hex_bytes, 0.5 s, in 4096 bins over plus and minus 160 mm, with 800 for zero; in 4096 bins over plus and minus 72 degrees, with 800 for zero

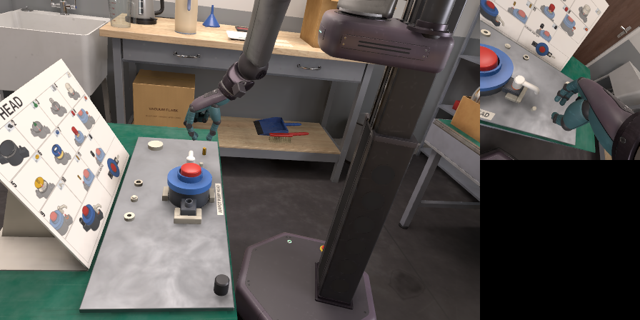R -55 417 859, 0 100 0, -100 0 3, 23, tips 15 28 124, 23 66 125, 6 66 126, -10 40 66, -22 39 60. Camera 512, 6 49 87, 99 -12 0

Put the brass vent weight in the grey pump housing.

6C37DC8B97FD80481BC22800800800800800800800800800800800800800800800
